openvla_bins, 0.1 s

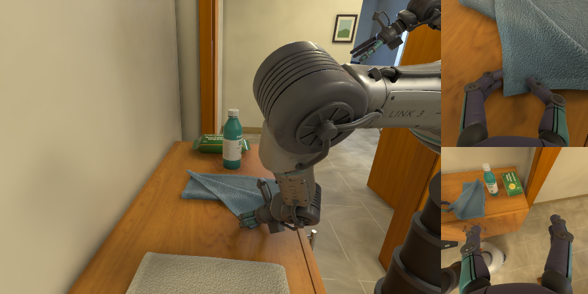R 396 -262 700, -70 52 49, 25 -47 85, 83, tips 0 -50 96, 8 49 97, -8 49 97. L 70 162 547, -37 41 83, 90 -5 43, 29, tips 0 20 96, 8 -19 97, -8 -21 97. Camera 371, 1 -92 -38

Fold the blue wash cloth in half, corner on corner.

128 128 128 128 128 128 255 128 128 128 128 128 128 128 128 128 129 128 128 127 129 129 64 128 128 128 128 128 128 128 129 128
